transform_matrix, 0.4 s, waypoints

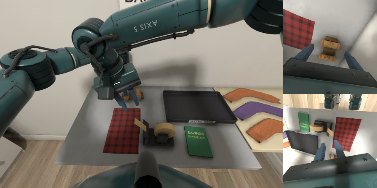R 363 48 983, 4 -28 -96, -32 91 -28, 30. L 594 106 855, -1 -2 -100, 99 15 -1, 100. Base. Camera 112 3 1265, 72 3 -69, 4 -100 0
right matrix: -0.948 -0.316 0.038 0.363 -0.313 0.906 -0.283 0.048 0.056 -0.280 -0.958 0.983; gripper: 0.030
left matrix: -0.151 0.988 -0.011 0.594 0.988 0.151 -0.017 0.106 -0.015 -0.014 -1.000 0.855; gripper: 0.100
base: 0.000 0.000 0.000

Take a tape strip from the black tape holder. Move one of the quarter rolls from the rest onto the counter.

right matrix: -1.000 0.005 -0.005 0.356 0.006 0.938 -0.346 0.054 0.004 -0.346 -0.938 0.948
left matrix: -0.151 0.989 -0.011 0.594 0.988 0.150 -0.017 0.106 -0.016 -0.014 -1.000 0.855
